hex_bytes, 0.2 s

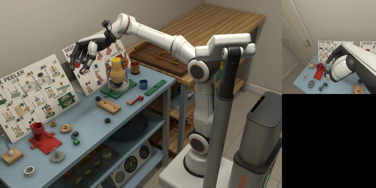R -308 654 1092, -39 68 -62, -85 1 53, 14, tips 22 41 176, 27 91 178, 4 62 106, -14 57 94, -31 55 85. Base. Camera 985, -2 59 80, 100 4 0

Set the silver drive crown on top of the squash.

9947C09B083D80D7C7E418008008008137FC7FF800800800800800800800800800800800800
